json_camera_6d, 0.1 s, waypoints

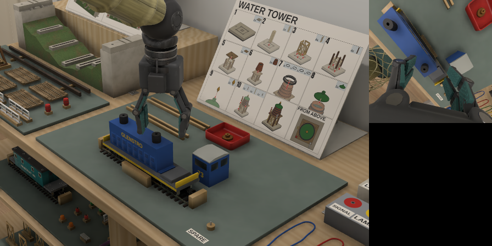R -44 3 1274, 1 89 46, 98 8 -17, 74. Camera 734, -1 -89 -46
{"arm": {"position": [-0.044, 0.003, 1.274], "rotation": [0.188, -0.454, 0.871, 0.982, 0.078, -0.171], "gripper": 0.074}}

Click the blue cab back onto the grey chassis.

{"arm": {"position": [0.030, 0.011, 1.279], "rotation": [-0.377, -0.427, 0.821, 0.926, -0.176, 0.334], "gripper": 0.074}}
